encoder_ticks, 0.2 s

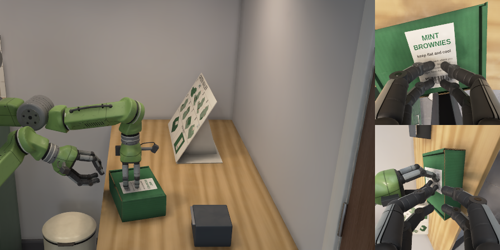R joints -55 -39 51 101 -16 -84 -111, 436 50 138, 84 14 -53, -52 -9 -85, 13, tips 18 -14 146, 18 14 146, -18 14 146, -18 -14 146. L joints -16 1 79 21 44 -126 147, 546 66 90, 2 0 -100, -5 -100 0, 9, tips 18 12 146, 18 -13 146, -18 -13 146, -18 13 146. Torso joints 685. Base. Camera 481 -1338 861, 16 91 -37, 99 -16 4
1418,1604,2629,3197,1862,1097,782,13,18,-14,146,18,14,146,-18,14,146,-18,-14,146,1869,2064,2951,2288,2551,615,3723,9,18,12,146,18,-13,146,-18,-13,146,-18,13,146,685,0,0,2048

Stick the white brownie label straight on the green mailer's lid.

1421,1606,2630,3195,1865,1096,778,13,18,-15,146,18,15,146,-18,15,146,-18,-14,146,1869,2072,2935,2281,2549,620,3721,10,18,13,147,18,-13,147,-18,-13,147,-18,12,147,684,0,0,2048
